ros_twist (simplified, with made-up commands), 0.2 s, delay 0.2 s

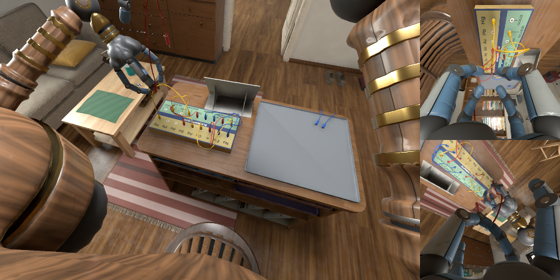R 584 345 548, 0 25 -97, 1 97 25, 0, tips 0 -7 162, 115 0 177, 0 8 162, -116 0 177. L 563 415 273, 0 -52 -86, 70 61 -37, 49, tips 0 34 179, 35 0 179, 0 -35 179, -35 0 179. Base. Camera 104 28 723, 53 17 -83, 31 -95 0

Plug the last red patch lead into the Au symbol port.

right_twist: {linear: {x: 0.000, y: 0.013, z: 0.001}, angular: {x: 0.02, y: 0.00, z: 0.05}}
right_gripper: {position: 0.000}
right_thumb: {thumb_x: 0.000, thumb_y: 0.000, thumb_z: 0.000}
right_index: {index_x: 0.000, index_y: 0.000, index_z: 0.000}
right_middle: {middle_x: 0.000, middle_y: 0.000, middle_z: 0.000}
right_ring: {ring_x: 0.000, ring_y: 0.000, ring_z: 0.000}
left_twist: {linear: {x: 0.000, y: 0.000, z: 0.000}, angular: {x: 0.00, y: 0.00, z: 0.00}}
left_gripper: {position: 0.049}
left_thumb: {thumb_x: 0.000, thumb_y: 0.000, thumb_z: 0.000}
left_index: {index_x: 0.000, index_y: 0.000, index_z: 0.000}
left_middle: {middle_x: 0.000, middle_y: 0.000, middle_z: 0.000}
left_ring: {ring_x: 0.000, ring_y: 0.000, ring_z: 0.000}
cmd_vel: {linear: {x: 0.000, y: 0.000}, angular: {z: 0.00}}
